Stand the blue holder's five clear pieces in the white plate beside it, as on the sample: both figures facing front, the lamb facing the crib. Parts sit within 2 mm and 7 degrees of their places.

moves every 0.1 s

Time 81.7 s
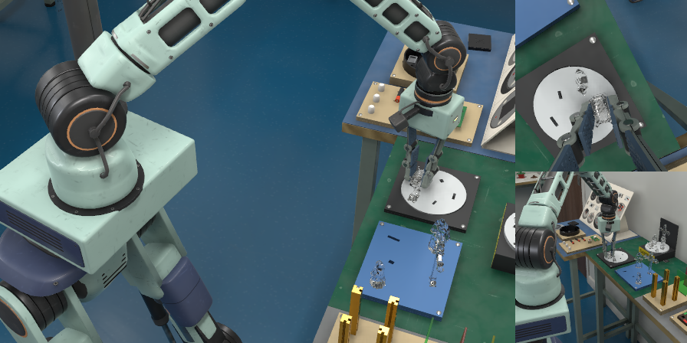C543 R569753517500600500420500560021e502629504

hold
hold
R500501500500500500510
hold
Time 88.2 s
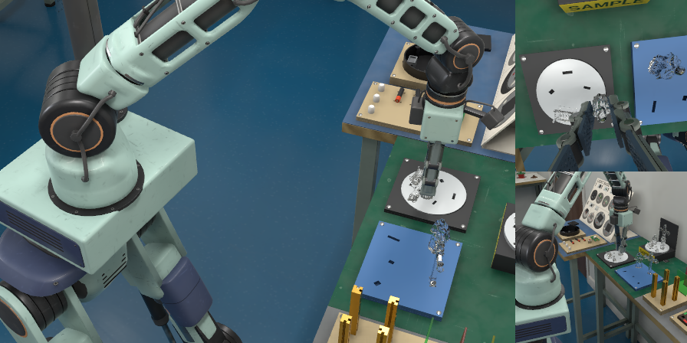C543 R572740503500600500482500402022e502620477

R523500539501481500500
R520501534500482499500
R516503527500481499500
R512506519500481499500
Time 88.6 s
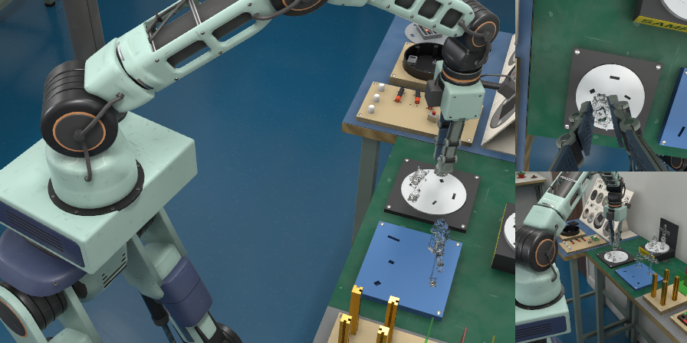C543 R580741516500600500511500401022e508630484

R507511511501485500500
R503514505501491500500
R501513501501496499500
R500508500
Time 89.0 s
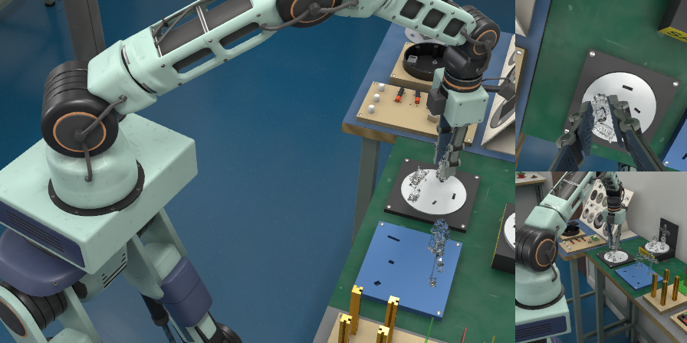C543 R581747518500600501523501403022e511634484

R500503500500500500500
hold
hold
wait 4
R500501500
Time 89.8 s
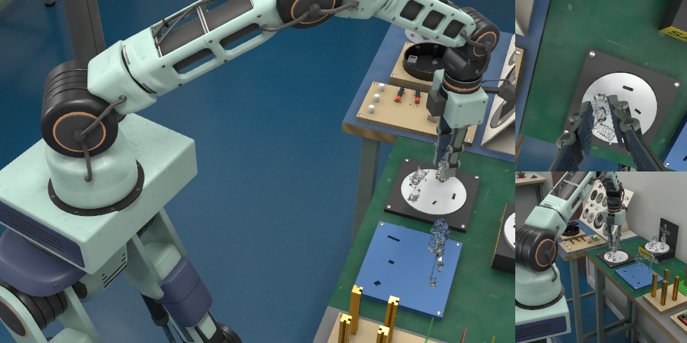C543 R581747519500600501523501403022e511635484

R500503500
R500504500
R500504500
R500503500
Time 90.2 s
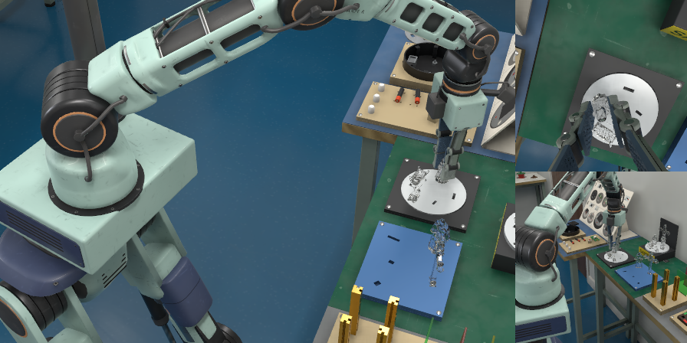C543 R581749519500600501523501403022e512636484

R500503500
R500503500
hold
hold
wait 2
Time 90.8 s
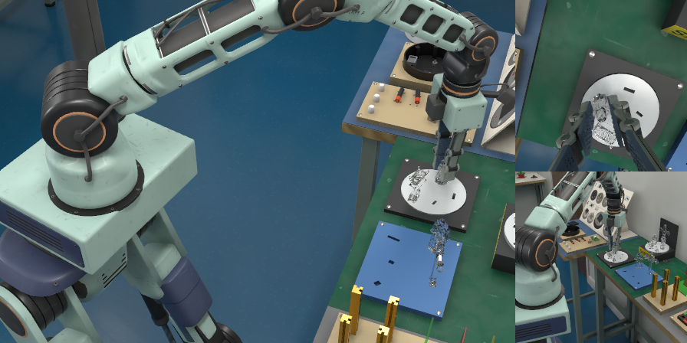C543 R581749519500600501523501403022e512636485

R500501500500500500511
hold
hold
hold
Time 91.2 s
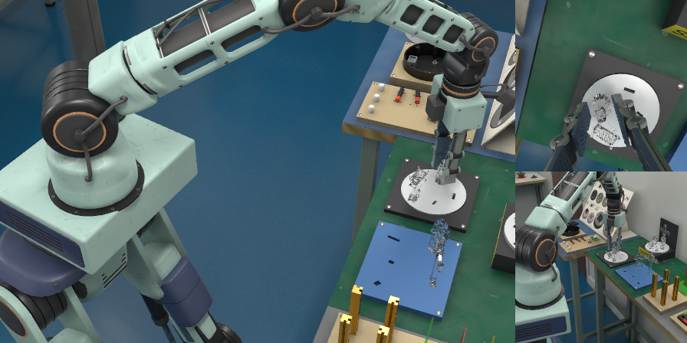C543 R581750519500600501523501403034e512636485

R500497500
R500493500
R499483497500499500500
R498470492500497500500
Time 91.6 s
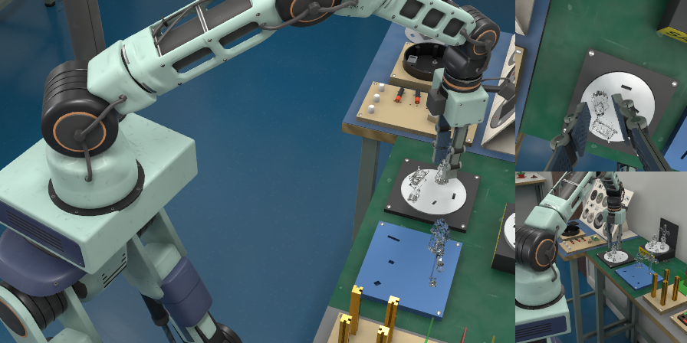C543 R581744518500600501524501403034e511634484

R497462483500495500514
R494462472500492500500
R491470461500489501500
R489484455500487501500
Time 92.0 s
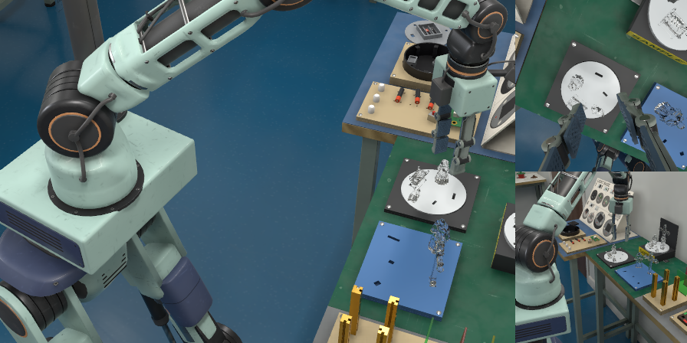C543 R578730504500600501537501407048e505623476

R489494451499486501500
R489498449499486500500
R490500452500487500500
R491500458500489501500
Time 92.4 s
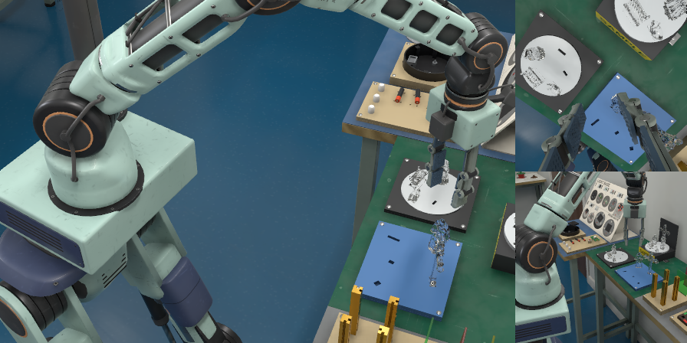C543 R573729482500600501556500417048e499616463

R493500469499491501500
R495501481499494500500
R497503489500497500500
R499506495
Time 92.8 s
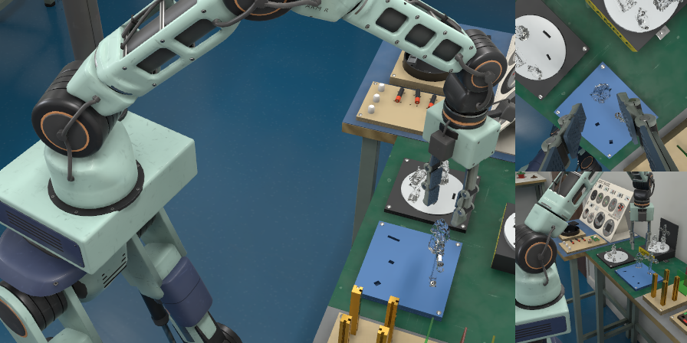C543 R571730475500600500562500422048e497615457

R500507499
R500506500
R500504500
hold
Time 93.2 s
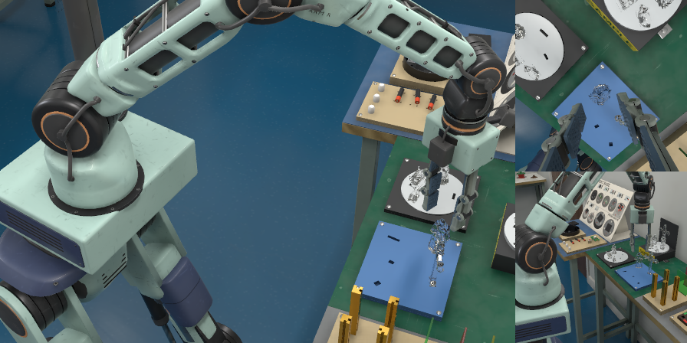C543 R571732474500600500562500421048e498616457

hold
hold
R501505500
R500512501
R500520501
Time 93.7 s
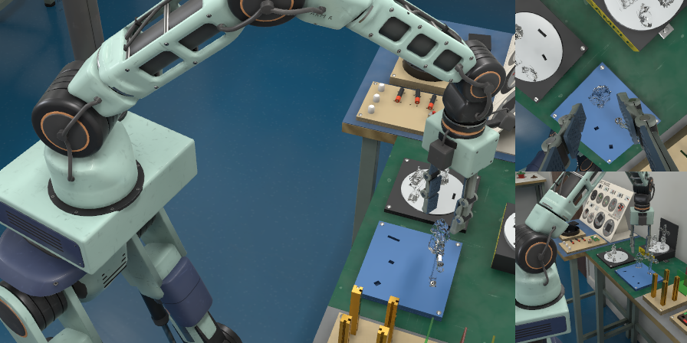C543 R571735475500600500562500421048e499617457

R500524501500499500500
R500521501
R499516500
R500507499
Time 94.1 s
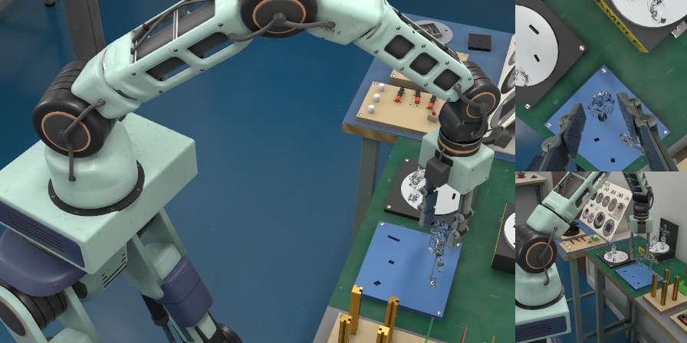C543 R571743475500600500563500422048e503621457

hold
R500500500
hold
R500500500500500500460
R500500500500500500460
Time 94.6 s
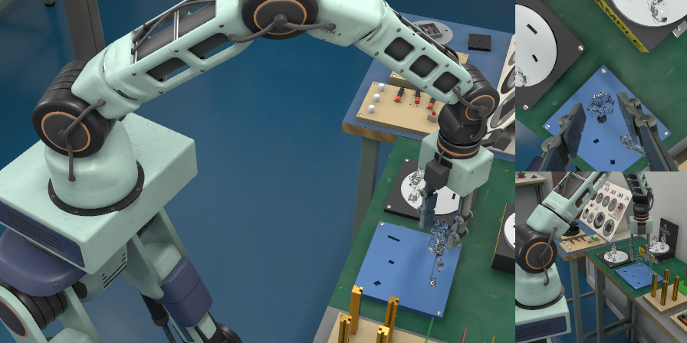C543 R571744475500600500562500422045e503621457

R500500500500500500460
R500500500500500500460
hold
hold
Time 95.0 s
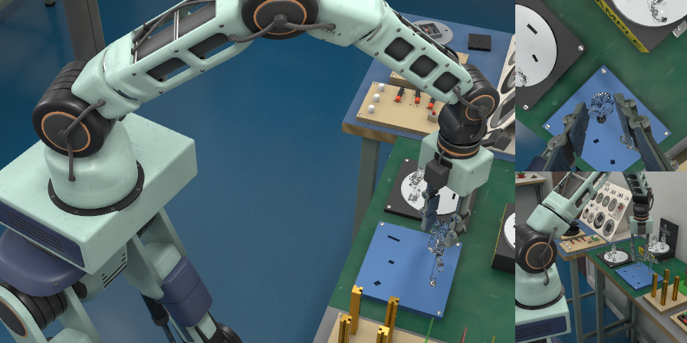C543 R571744475500600500562500422037e503621457

hold
R500497500
R500493500500501500500
R500490500500503500500
